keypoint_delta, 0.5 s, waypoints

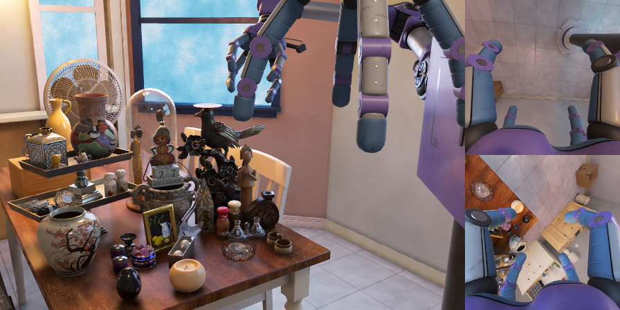R 50 125 1227, -27 76 -59, -67 -59 -46, 132, tips 0 -81 179, 71 0 179, 0 71 179, -71 0 179. L 121 73 450, 0 100 0, 12 0 99, 195, tips 0 110 179, 110 0 179, 0 -110 179, -110 0 179. Camera 666, 0 26 97, 100 0 0

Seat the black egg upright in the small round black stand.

R455570515427420390483414516t500521500i485500500m500485500r515500500 L500500500500500500501499500
